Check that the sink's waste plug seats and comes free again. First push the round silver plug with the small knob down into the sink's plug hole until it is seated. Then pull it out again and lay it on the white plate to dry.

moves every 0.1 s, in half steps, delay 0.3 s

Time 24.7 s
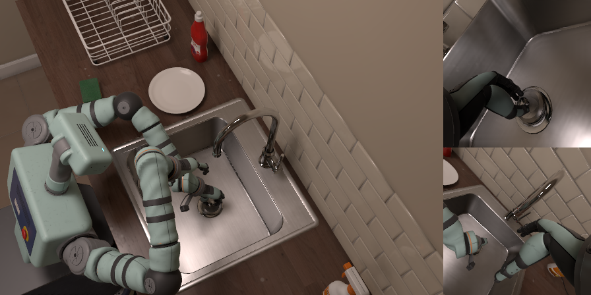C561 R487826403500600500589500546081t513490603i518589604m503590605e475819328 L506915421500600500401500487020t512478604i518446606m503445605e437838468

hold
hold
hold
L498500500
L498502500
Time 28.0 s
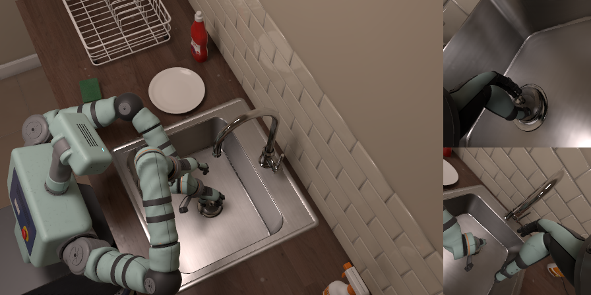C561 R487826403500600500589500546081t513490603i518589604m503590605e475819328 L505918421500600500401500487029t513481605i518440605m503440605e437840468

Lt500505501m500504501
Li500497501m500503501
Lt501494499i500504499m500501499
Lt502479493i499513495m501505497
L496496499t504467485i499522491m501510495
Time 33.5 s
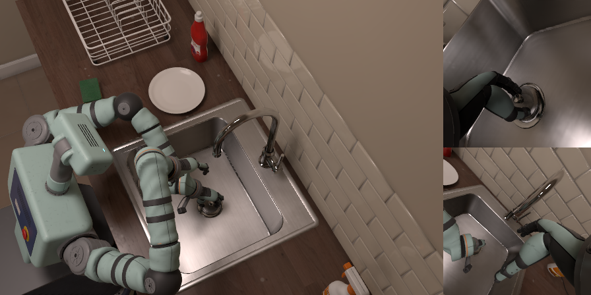C561 R487826403500600500589500546081t513490603i518589604m503590605e475820328 L504918420500600500401500487033t513483604i518437606m504436606e437839468

L503502505
L500508502
L498512500
L498516500
L498520502
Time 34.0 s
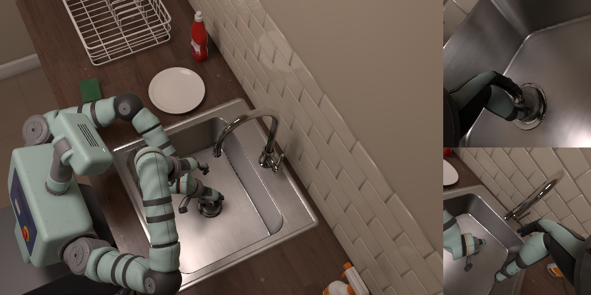C561 R487826403500600500589500546081t513490603i518589604m503590605e475820328 L505919421500600500401500487030t513482604i518440606m504439605e437839468

L498522502
hold
Lt501500501
Li500499500
Lt501499501
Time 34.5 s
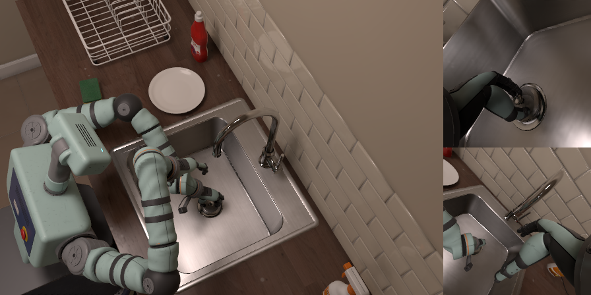C561 R487826402500600500589500546081t513490603i518589604m503590605e475820328 L505919421501600500401501487030t512482604i518440605m504440605e438840468

Lt501502501i500497500m500497500
L496512499i500496500
L496504499m499497500
L498496500t501504501m499497501
L498492502i500497501
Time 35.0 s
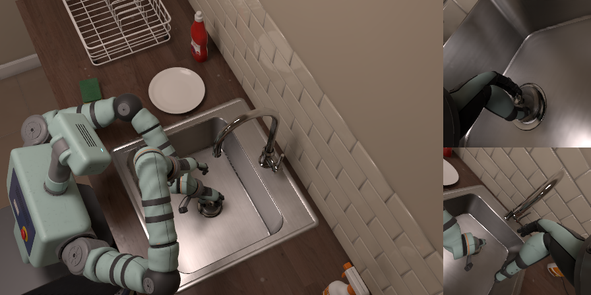C561 R487826403500600500589500546081t513490603i518589604m503590605e475820328 L505919421500600500401500487030t513482604i518439605m504439605e438841468

L496492501t501504501
L496492499t500502500i500501500m501500500
Lt500500499m501501500
Lt499499499
Lt499494500i500503500m500503500
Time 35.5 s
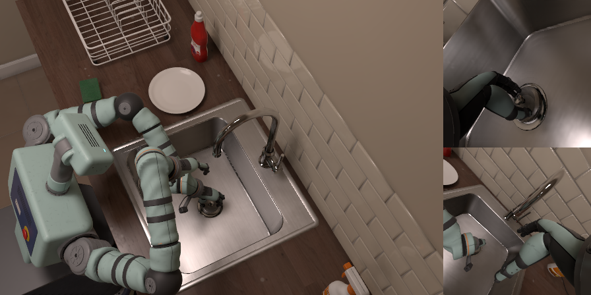C561 R488826402500600500589500546081t513490603i518589604m503590605e475820328 L505918421500600500401500487037t513485605i518435606m503436606e437840468

Lt500489500i500508500m500509500
L500498502t500493500m500507500
Lt501490498i500507499m500505499
L498500502t500499500i500502500m500503500
Lt500497500i500504500m500505500
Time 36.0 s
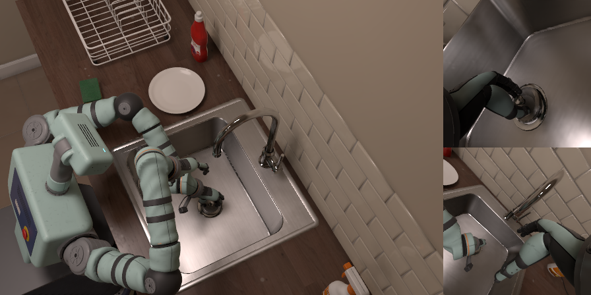C561 R488826403500600500589500546081t513490603i518589604m503590605e475819328 L505918421500600500401500487024t513478605i518441605m504442606e437839468

Lt500493498i500505499m500503499
Lt501482493i500512496m500506497
Lt502480492i499513495m500506497
L498494502m500507497
L498490502t501485495
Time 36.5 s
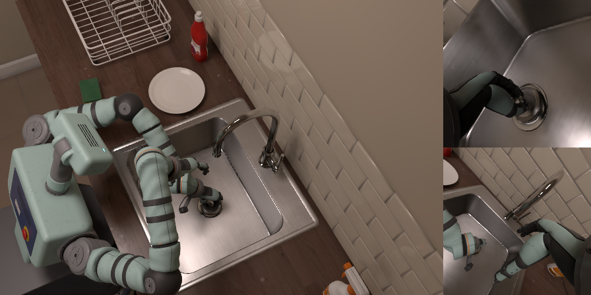C561 R488826403500600500589500546081t513490603i518589604m503590605e475819328 L505918421500600500401500487014t513474604i518447605m504447605e437840468

L498486502t501486495i500510497
L496484499t501487496
L496480499t501489496i500509497m501505498
L498474502t501490497i499507498m501504499
L498470502t501491497i499506498e495484497
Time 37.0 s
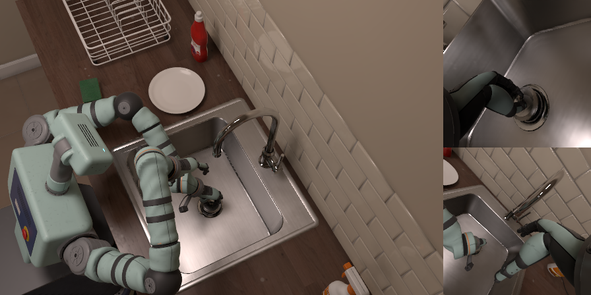C561 R487826403500600500589500546081t513490603i518589604m503590605e475819328 L505917421500600500401500487008t513470603i518449604m503449604e437839468

L498468500t501492497i499505498m500503499e495484497
L496478499t501493498
Li500504499
hold
Lt501492498i500505499
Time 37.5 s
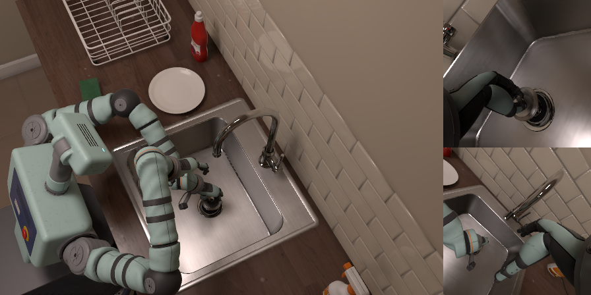C561 R487826402500600500589500546081t513490603i518589604m503590605e475819328 L505910421500600500401500487008t513470603i518450604m504449604e435835468

L495494503
L489482514m500503500
L480468527
L471454541t501493498i499504499
L463444552t501494498i499503499m500501499
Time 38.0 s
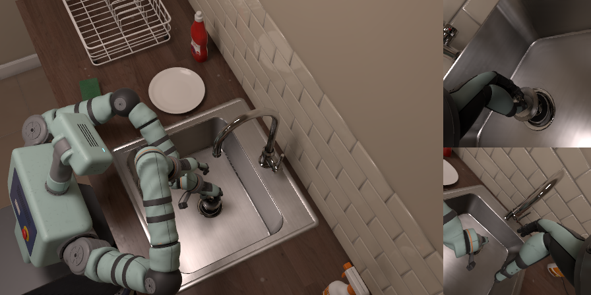C561 R488826402500600500589500546081t513490603i518589604m503590605e475819328 L505909421500600500401500487009t513471604i518450604m503449604e435834469

L457436559
L454430564m500501500
L453426568m500502500
L453426568t501493498i500505499
L453426568
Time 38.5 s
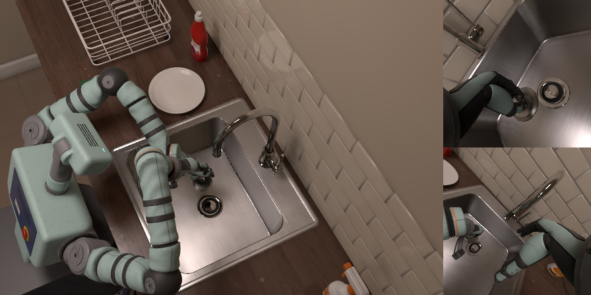C561 R487826403500600500589500546081t513490603i518589604m503590605e475819328 L496895434501600500401501487009t513471604i517450605m503449604e426824481

L453426568t500493498i500504499
L453426568t500494498
L453426568t500495499i500503499
L455428570i500502499m501501500e436508552
L458432575t500496499e441516551
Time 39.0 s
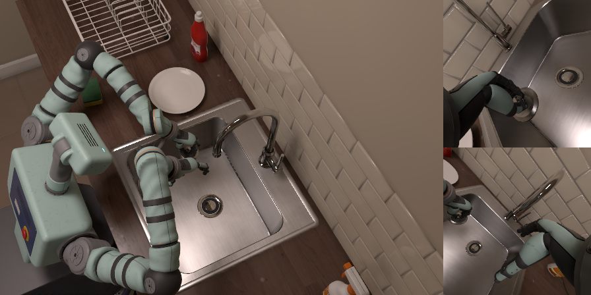C561 R487826403500600500589500546081t513490603i518589604m503590605e475819328 L483876453501600500401501487009t513471604i518450605m503450605e408815498

L464442585i500501500e447528550
L473454592t500496499e454532546
L490480598m500501500
L504502601t500497499
L510522600t500498499i499500499m499500500
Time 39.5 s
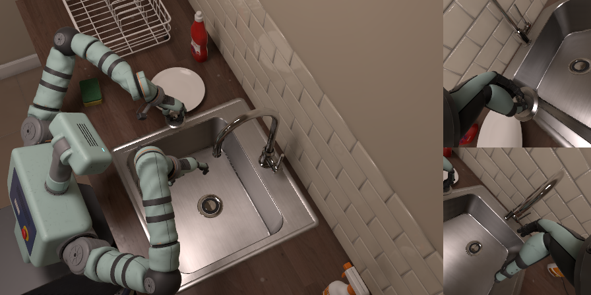C561 R487826403500600500589500546081t513490603i518589604m503590605e475819328 L472859474501600500401501488010t513472604i518450605m504449605e388817512

L507530593i499500500
L498528577t500498500
L489522561t500495499i500502500m501500500
L487516544t500492498i500504499m501502500
L488510530t500493498m501501500
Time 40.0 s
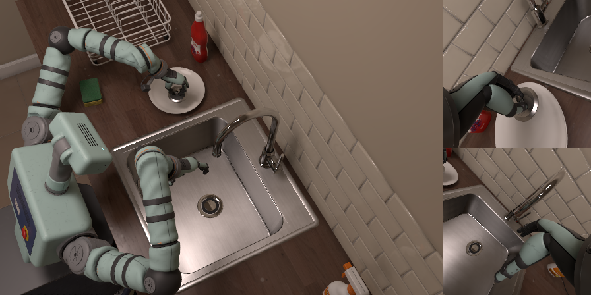C561 R488826403500600500589500546081t513490603i518589604m503590605e475819328 L473863501500600499401500488010t513472604i517449605m503449605e380827522

L493504513t500496499i500502499
L498500502t500497499
Lt500498499i500501499m500500501
L498496498t500499499
Lt500497499i500501500
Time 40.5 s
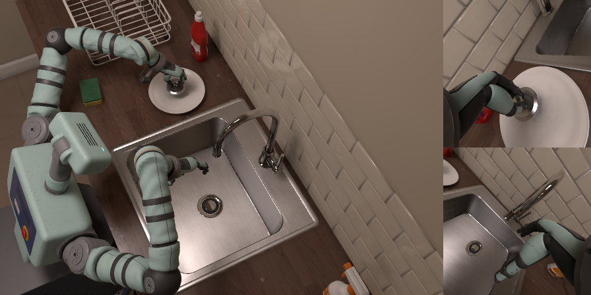C561 R487826403500600500589500546081t513490603i518589604m503590605e475819328 L471867510500600500401500487010t513472604i518450605m504449605e376832525

Lt500495499i499502500m500501500
L498496498t501492498i499504499m500501499
L499496496
Lt500495499i500503499
Lt500496499i500502499
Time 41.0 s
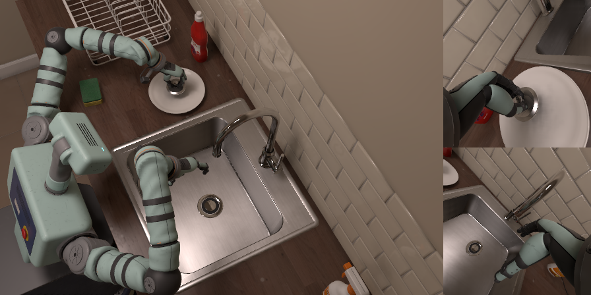C561 R487826403500600500589500546081t513490603i518589604m503590605e475819328 L471867510500600500401500487010t513472604i518449605m504450605e376832525

hold
Lt500496499m500501500
L498502498i500502500
L498516498t500495498
L498526500
